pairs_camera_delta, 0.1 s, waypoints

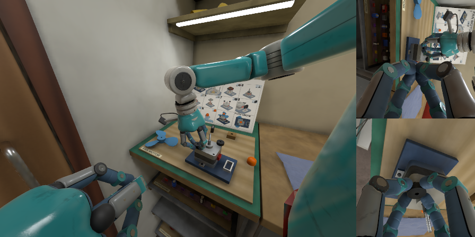R 63 86 394, 28 86 43, 81 -46 38, 20, tips 0 -15 121, 16 0 122, 0 19 123, -17 0 123. L -64 94 160, 22 7 97, -54 -82 18, 3, tips 0 8 122, 7 0 122, 0 -8 123, -7 0 122. Base. Head -44 24. Camera 1229, 0 -91 -41

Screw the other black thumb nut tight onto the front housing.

R: position x=+1 y=+0 z=+0 rotation rx=+0.1 ry=+0.4 rz=-0.2 grip=-15 thumb thumb_x=+0 thumb_y=+4 thumb_z=-2 index index_x=-7 index_y=-2 index_z=-2 middle middle_x=+0 middle_y=-8 middle_z=-3 ring ring_x=+9 ring_y=-2 ring_z=-4 | L: position x=+0 y=+0 z=+1 rotation rx=+0.2 ry=+0.4 rz=+0.4 grip=-3 thumb thumb_x=+0 thumb_y=-2 thumb_z=-1 index index_x=-4 index_y=+0 index_z=-2 middle middle_x=+0 middle_y=+5 middle_z=-3 ring ring_x=+4 ring_y=+0 ring_z=-2 | base forward=+0 left=+0 turn_left=+0.0 | head pan=+0.1 tilt=-0.1
